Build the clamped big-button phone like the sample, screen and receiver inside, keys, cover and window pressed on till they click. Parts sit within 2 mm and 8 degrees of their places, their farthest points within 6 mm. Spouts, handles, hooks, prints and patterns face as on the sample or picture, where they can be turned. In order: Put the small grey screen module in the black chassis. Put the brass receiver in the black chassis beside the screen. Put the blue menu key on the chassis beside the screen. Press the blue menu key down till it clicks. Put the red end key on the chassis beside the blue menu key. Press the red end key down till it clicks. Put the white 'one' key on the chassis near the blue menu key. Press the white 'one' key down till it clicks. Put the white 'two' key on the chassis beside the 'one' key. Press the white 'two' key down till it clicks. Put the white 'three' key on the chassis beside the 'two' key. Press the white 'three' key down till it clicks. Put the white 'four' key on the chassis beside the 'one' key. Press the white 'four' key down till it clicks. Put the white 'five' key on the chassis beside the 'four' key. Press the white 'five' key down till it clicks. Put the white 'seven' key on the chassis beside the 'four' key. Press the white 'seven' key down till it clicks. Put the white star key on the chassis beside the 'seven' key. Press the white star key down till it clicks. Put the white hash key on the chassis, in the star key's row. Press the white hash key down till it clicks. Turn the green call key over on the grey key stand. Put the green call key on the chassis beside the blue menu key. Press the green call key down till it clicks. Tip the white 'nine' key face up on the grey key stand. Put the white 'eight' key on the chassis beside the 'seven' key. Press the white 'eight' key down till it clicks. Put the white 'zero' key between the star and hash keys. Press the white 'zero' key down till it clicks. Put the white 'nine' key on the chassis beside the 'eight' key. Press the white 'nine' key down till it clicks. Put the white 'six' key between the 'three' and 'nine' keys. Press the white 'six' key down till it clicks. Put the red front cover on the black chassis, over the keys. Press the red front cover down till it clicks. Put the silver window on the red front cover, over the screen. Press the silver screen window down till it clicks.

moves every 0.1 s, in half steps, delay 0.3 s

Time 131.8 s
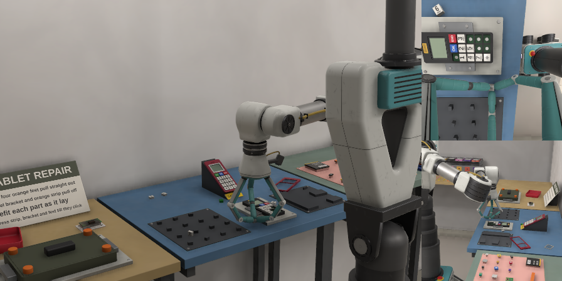C515 R524654602500600500507500400009t500490667i510506668m491505667e601579651

R500506496
R500508496
R498506498
R498504498
Rm501498499
Rt500501500i499500500m500499500
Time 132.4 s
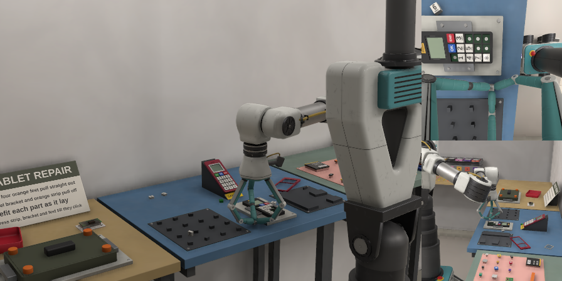C515 R524656602500600499507499400009t500490667i510506668m491505667e601580651

Rt500499500i501500500m499500500
Rt500498500i502501500m499501500
Rt500497500m498502500
Rt500496500i503502500m496503500
hold
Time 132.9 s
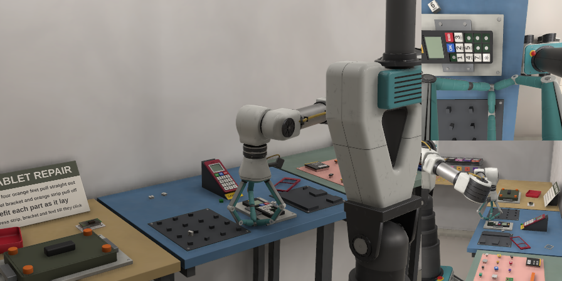C515 R524656602500600499507499400009t500490667i510506668m491505668e601580650

Rm498501500
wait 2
R500494498
R500490498502498500500t500498501i501501500m499501500
R500484498502490500500
R500480496502482500500
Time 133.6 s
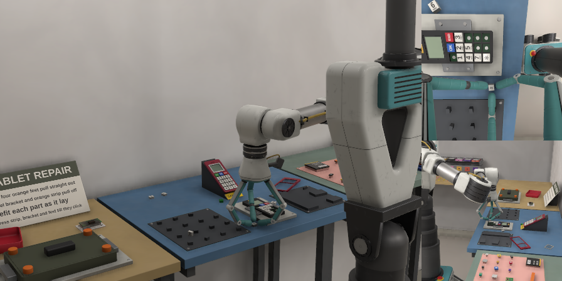C515 R524656602500600499507499400018t500485667i514508668m487508668e601580650

R500482496500484500500m499500500
hold
hold
R500496498500498500500
hold
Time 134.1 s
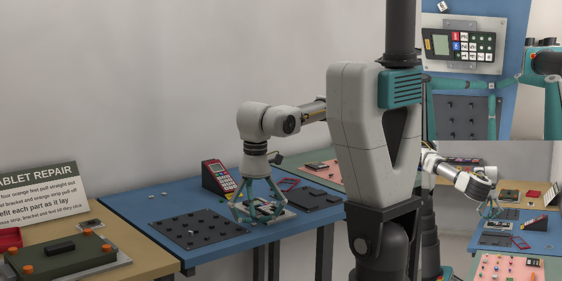C515 R524654602500600500514500401021t500483668i515509668m486509668e600578651

hold
R498504496
R498510496
R498514496
R500516498
R500512498
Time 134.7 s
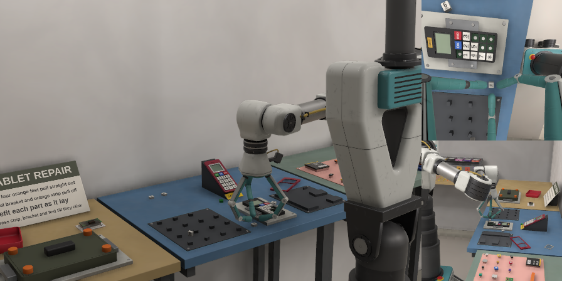C515 R524653602500600500516500401022t500483668i515509668m485509668e601578651

R500510498
hold
hold
hold
Rt500503500i497498500m503499500
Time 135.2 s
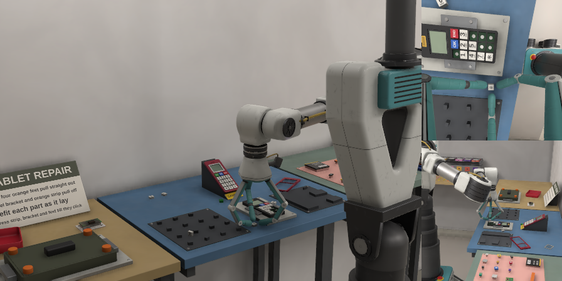C515 R524656601500600500516500401022t500483668i515509668m485509668e601579651

Rt500506500i495497500m505497500
hold
Rt500506500i495497500m504497500
Rt500506500i495497500m504497500
Rt500501500i499500500m501500500
Rt500501498i497498497m503499498
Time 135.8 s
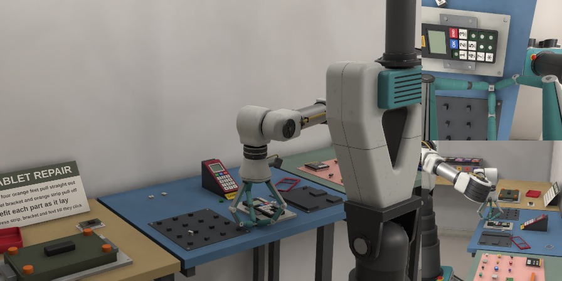C515 R524656602500600500516500401012t500488668i511506668m489506668e601580650

hold
Ri498498498m502499498
hold
hold
R500488498
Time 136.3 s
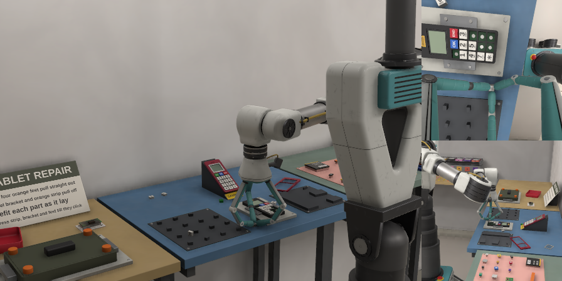C515 R524656602500600500516500401009t500490667i510506668m490506668e601580650

R504478500
R517460512500502500500
R537448528500504500500e550460518
R565452551500508500500i498499499m501498499
R587466570500512500500
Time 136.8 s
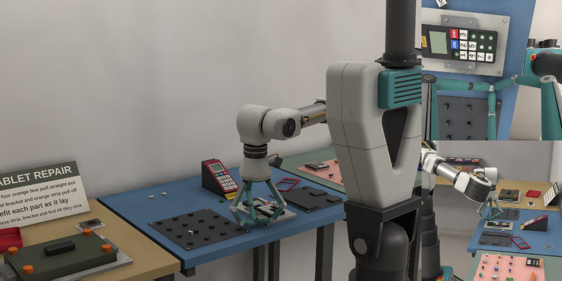C515 R524655602500600500516500401009t500490667i510505668m490506668e601579651

R589488568500512500500
R574502556500510500500
R548514535
R524518519
hold
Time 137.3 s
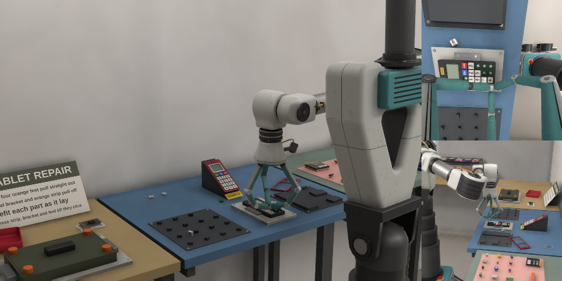C515 R537648613499600500510500401009t500490667i510505668m490505668e621572654

R502508500
hold
hold
hold
R500502498
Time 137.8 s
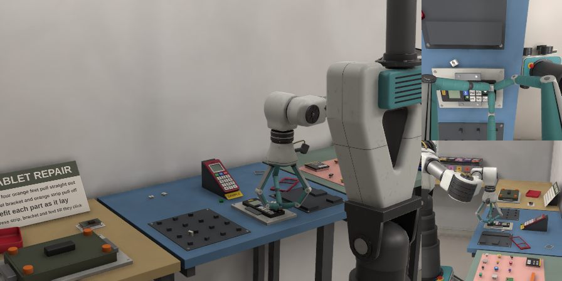C515 R542651617500600500508500400009t500490667i510505668m490505668e625572653

R500504496
R500506496
R498506498
hold
Ri499500500
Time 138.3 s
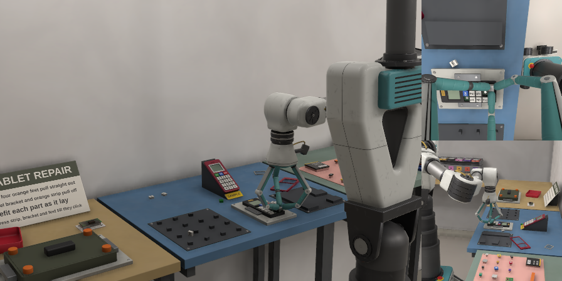C515 R542652617500600500508500400009t500490667i510505668m490505668e625573653

Rt500501500m501500500
Rt500499500i501500500m500501500
Rt500498500m499501500
R500498496t500497500i502501500m498501500
Rt500495500i503502500m496502500
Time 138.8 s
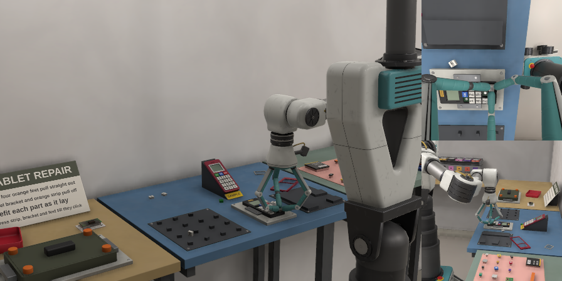C515 R542652617500600500508500400009t500490667i510506668m490505668e625573653

hold
Rm498501500
R500498498
hold
hold
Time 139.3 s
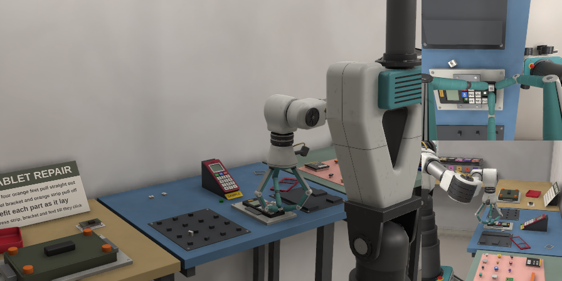C515 R542652616500600500508500400017t500485667i513507668m487507668e625573653

R500490498
R500484498
R500484498
R498488498t500502501i497498500m503499500
R498494496t500505501i495497500m505498500
R496498496t500505500m505498500
Rt500506500i495497500m505497500
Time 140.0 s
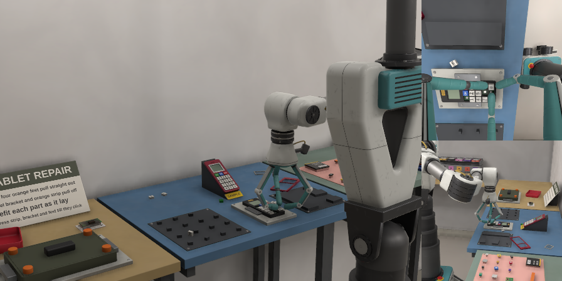C515 R542651617500600500508500400018t500484667i513508668m486508668e626573653

Rt500506500i495497500m504497500
Rt500505500i495497500m504497500
Rt500505500i496498500m505497500
R500504496t500503498i496498497m503498498
R500508496t500504498i496498497m504498498
